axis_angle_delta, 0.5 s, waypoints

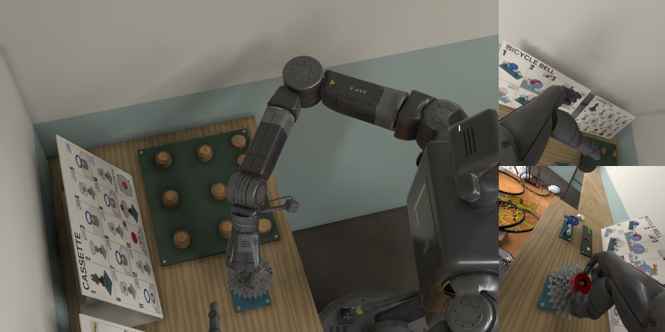R 432 -17 129, 0 -1 -100, 6 100 -1, 23, tips 17 21 106, 17 73 107, 6 45 63, -10 43 56, -22 42 51. L 553 217 416, 34 -88 -34, -80 -46 39, 96, tips 15 12 123, 21 -106 124, 4 -106 125, -13 -107 122, -28 -104 102. Base. Camera 468 662 1703, -2 -52 -85, -100 2 1

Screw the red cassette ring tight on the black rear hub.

right position: 0.0 -0.1 -0.1; rotation: 0.00 0.00 -1.00 43.0; gripper: 0.7; thumb: 0.1 0.8 -0.2; index: 0.1 -0.6 -0.1; middle: 0.0 -0.1 0.0; ring: 0.0 0.1 0.0; little: 0.0 0.0 0.0
left position: 0.0 0.0 -0.1
base: 0.1 0.1 0.0
